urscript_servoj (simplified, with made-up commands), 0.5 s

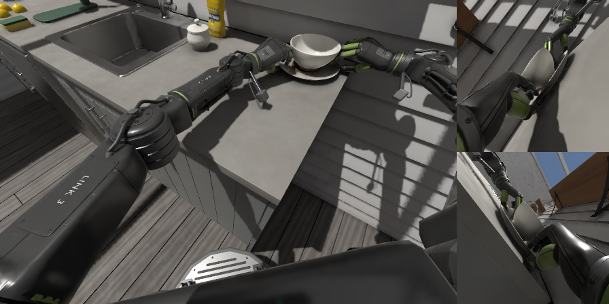R joints 86 62 -100 38 9 68 60, 616 -480 21, 69 37 -61, 27 66 70, 11, tips 14 34 124, 21 61 125, 4 59 124, -12 62 122, -27 64 109. L joints 81 -21 -84 23 -11 16 69, 652 -298 22, 55 -56 -62, -7 71 -71, 12, tips 15 -33 123, 23 -61 125, 6 -59 124, -10 -40 62, -21 -39 58. Torso joints 292. Camera 95 -18 342, 58 -11 -80, -18 -98 0
right: servoj([1.4933, 1.0795, -1.7404, 0.6624, 0.1632, 1.1923, 1.0404])
right: rq_move(225)
right: set_thumb([0.014, 0.034, 0.124])
right: set_index([0.021, 0.061, 0.125])
right: set_middle([0.004, 0.059, 0.124])
right: set_ring([-0.012, 0.062, 0.122])
right: set_little([-0.027, 0.064, 0.109])
left: servoj([1.4212, -0.3729, -1.4693, 0.4045, -0.2002, 0.2876, 1.1966])
left: rq_move(222)
left: set_thumb([0.015, -0.033, 0.123])
left: set_index([0.023, -0.061, 0.125])
left: set_middle([0.006, -0.059, 0.124])
left: set_ring([-0.010, -0.040, 0.062])
left: set_little([-0.021, -0.039, 0.058])
set_torso([0.292])

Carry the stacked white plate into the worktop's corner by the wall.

right: servoj([1.5158, 1.1484, -1.7418, 0.7472, 0.1407, 1.1785, 1.0503])
right: rq_move(207)
right: set_thumb([0.017, 0.030, 0.125])
right: set_index([0.020, 0.061, 0.125])
right: set_middle([0.003, 0.065, 0.126])
left: servoj([1.4454, -0.2064, -1.5462, 0.7321, -0.1959, 0.1288, 1.2813])
left: rq_move(201)
left: set_thumb([0.017, -0.028, 0.125])
left: set_middle([0.007, -0.065, 0.126])
left: set_ring([-0.010, -0.040, 0.066])
left: set_little([-0.021, -0.039, 0.059])
